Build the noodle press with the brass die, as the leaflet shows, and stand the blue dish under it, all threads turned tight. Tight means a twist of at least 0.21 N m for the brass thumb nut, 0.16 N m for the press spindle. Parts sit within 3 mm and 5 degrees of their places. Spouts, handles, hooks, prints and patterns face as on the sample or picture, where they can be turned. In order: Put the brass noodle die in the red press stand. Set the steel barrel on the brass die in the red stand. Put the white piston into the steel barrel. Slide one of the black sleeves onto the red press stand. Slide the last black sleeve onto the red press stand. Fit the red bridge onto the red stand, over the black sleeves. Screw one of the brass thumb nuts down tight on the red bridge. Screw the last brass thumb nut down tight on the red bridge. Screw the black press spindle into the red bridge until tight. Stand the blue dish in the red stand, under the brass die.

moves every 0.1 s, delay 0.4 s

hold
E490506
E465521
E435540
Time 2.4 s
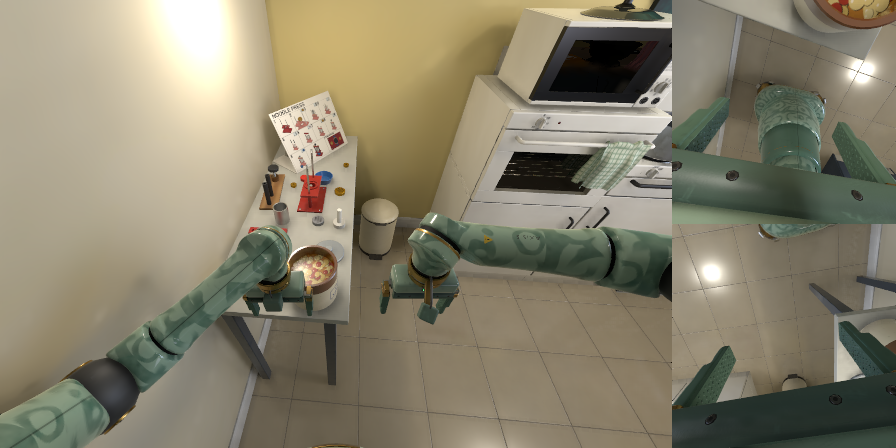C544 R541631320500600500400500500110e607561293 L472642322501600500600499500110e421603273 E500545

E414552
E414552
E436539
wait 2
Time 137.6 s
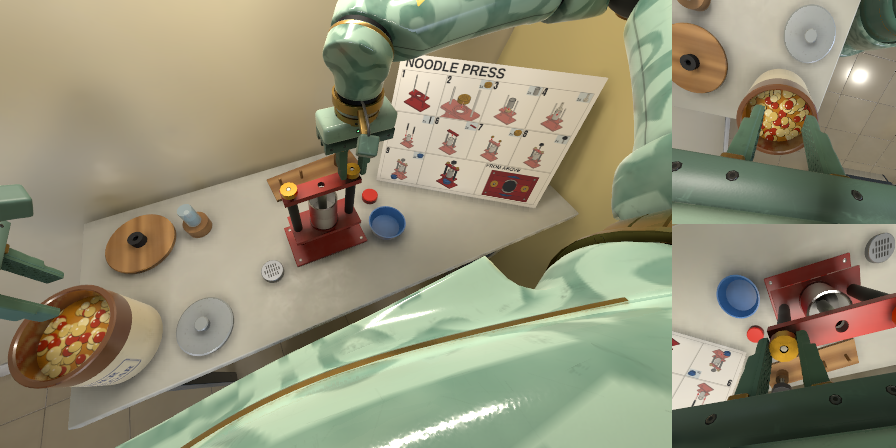C560 R508594332500600499403500477027e578522334 L411586272500600500538500408041e371551214 E474560

R502500500500554499500
R502500500500554499500
R501500500500555499500
R501500500500554499500
R502500500500554499500
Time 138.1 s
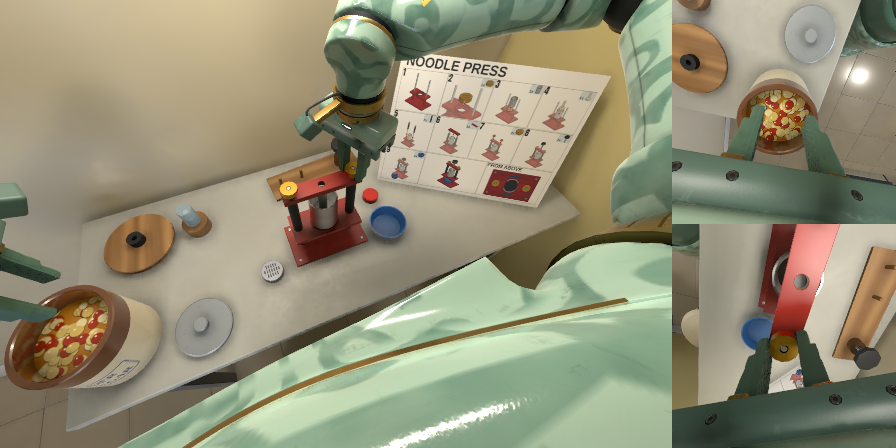C560 R508593332499600500430499571027e580525334 L411584272500600500538500408041e371550214 E474560

R502500500500554499500
R502500500499554499500
R502500499499555499500
R501500499499554499500
R501500499499553499500
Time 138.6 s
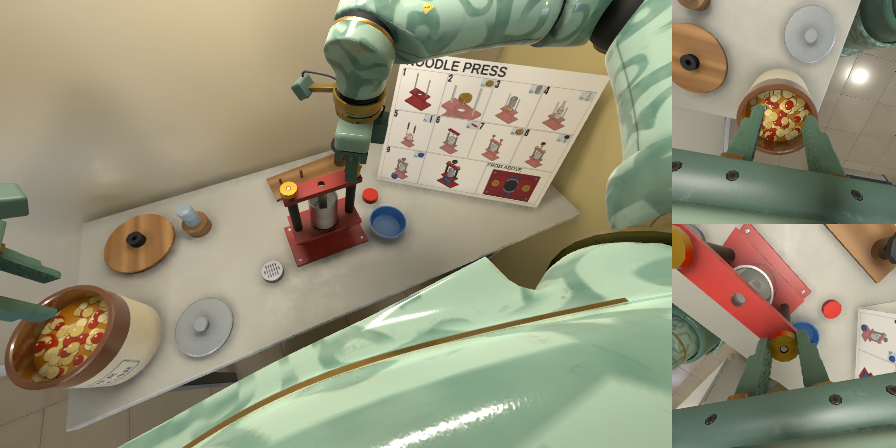C560 R508593332499600501517500599027e581530335 L411585272500600500538500408041e371550214 E474560

R501500499500553499500
R501500499500554499500e500507499
R501500499499555499500
R501500499499554499500
R501500499499554499500
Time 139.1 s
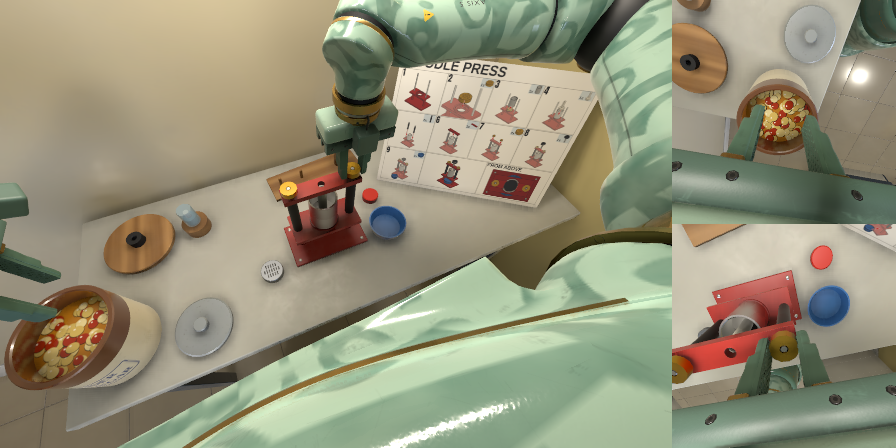C560 R508593332499600501596500526027e581536335 L411585272500600500538500408041e371550214 E474560

R501500499499554500500
R501500499500554500500
R501500499500543499500
R500500499500522499500
hold
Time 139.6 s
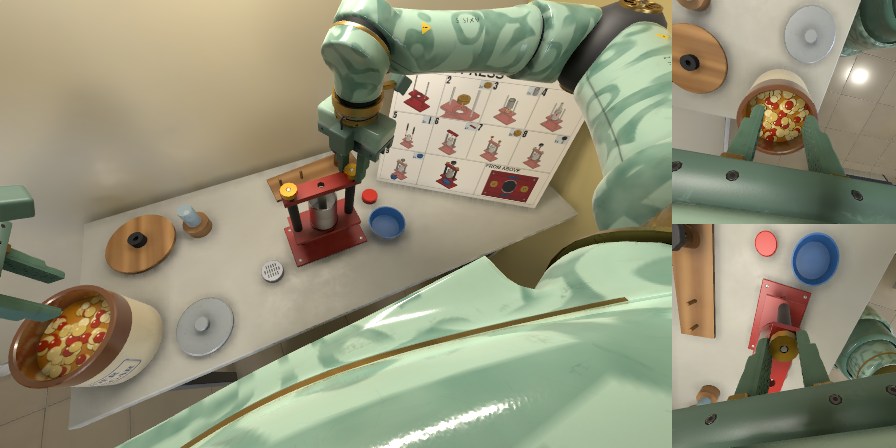C560 R508594332500600500572500431027e580542334 L411586272501600500538500408041e371551214 E474560

hold
R501500499500501500539
hold
R500499500
hold
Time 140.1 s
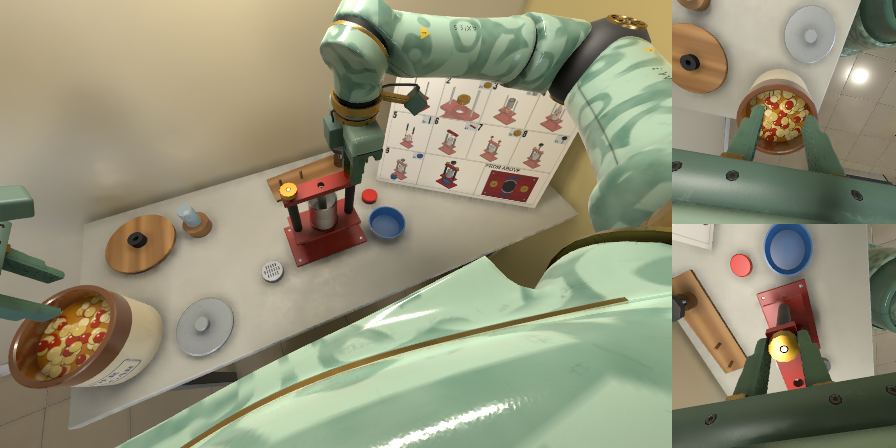C560 R508594332500600500531500405029e580546334 L411586272500600500538500408041e371551214 E474560

R500497500
R500485500500498500500
R500473503500496500500
R499473513500493500500
R498483524500489500500
